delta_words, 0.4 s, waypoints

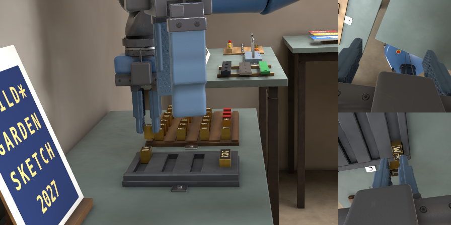R -47 230 936, 0 100 1, -99 0 12, 16. L 5 97 521, 0 100 0, -14 0 99, 94. Base. Camera 1125, -1 22 98, 100 5 0

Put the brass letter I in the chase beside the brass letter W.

R left 10 down 9 near 33 tipaway 0 close 16 L right 0 B500500500
